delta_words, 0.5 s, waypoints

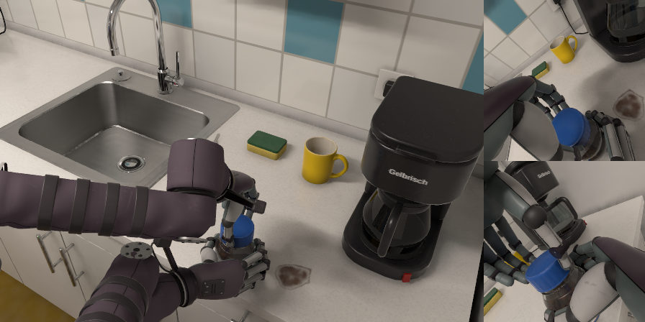R -1 654 559, 22 34 91, 97 -1 -24, 63, tips 15 4 140, 21 82 141, 4 82 140, -12 83 136, -28 81 121. L 2 600 548, 1 100 -1, -41 0 -91, 57, tips 16 -7 140, 21 -79 141, 4 -79 140, -13 -71 136, -27 -74 121. Camera 709, 1 62 78, 100 -2 0

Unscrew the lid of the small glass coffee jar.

R right 1 up 1 near 3 tipaway 0 close 15t505537494i499479495m501489497r500495500l500498500 L right 0 ccw 1 close 15t499462492i498525494m501513497r500501500l500500500
